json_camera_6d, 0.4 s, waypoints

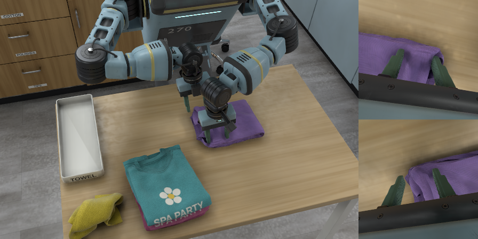R 63 -49 1386, 14 74 65, 96 -26 9, 54. L 128 57 1303, 9 67 74, -97 23 -9, 54. Base. Camera 1828, 1 -66 -75
{"right": {"position": [0.063, -0.049, 1.386], "rotation": [-0.235, -0.617, 0.751, 0.962, -0.258, 0.089], "gripper": 0.054}, "left": {"position": [0.128, 0.057, 1.303], "rotation": [0.233, 0.708, -0.667, -0.968, 0.234, -0.090], "gripper": 0.054}, "base": [0.000, 0.000, 0.000]}

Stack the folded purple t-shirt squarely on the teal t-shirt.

{"right": {"position": [0.057, -0.043, 1.390], "rotation": [-0.236, -0.617, 0.751, 0.962, -0.258, 0.090], "gripper": 0.054}, "left": {"position": [0.105, 0.063, 1.301], "rotation": [0.233, 0.708, -0.667, -0.968, 0.234, -0.090], "gripper": 0.054}, "base": [0.000, 0.000, 0.000]}
